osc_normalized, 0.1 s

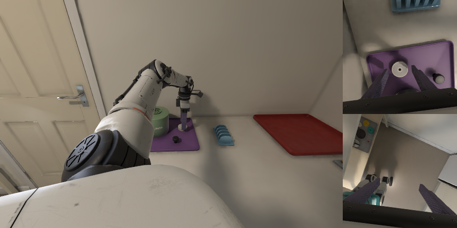R 372 -334 401, 0 0 -100, 0 -100 0, 128. L 362 735 41, 0 0 -100, -27 -96 0, 76. Base. Head 73 30. Camera 96 86 514, 25 83 -50, 96 -28 0

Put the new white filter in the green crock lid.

[0.000, 0.000, 0.000, 0.000, 0.000, 0.000, -1.00, -0.001, 0.000, -0.032, 0.000, 0.000, 0.000, -0.19, 0.000, 0.000, 0.000, 0.000, 0.000]
